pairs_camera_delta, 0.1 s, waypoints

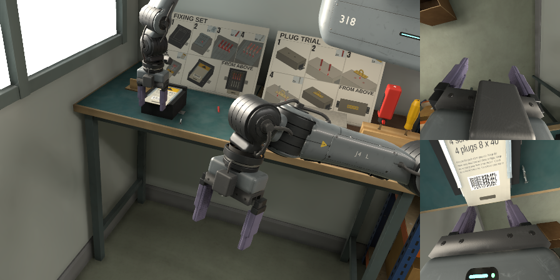R -196 -122 1335, -10 86 50, 95 23 -20, 66. L 21 157 712, -25 93 28, -77 -37 52, 94. Base. Camera 659, 10 -86 -51

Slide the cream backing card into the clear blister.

R: position x=-1 y=-13 z=-17 rotation rx=-0.1 ry=+0.0 rz=+0.2 grip=+28 | L: position x=+0 y=+0 z=+0 rotation rx=+0.5 ry=+0.4 rz=-0.6 | base forward=+0 left=+0 turn_left=+0.0
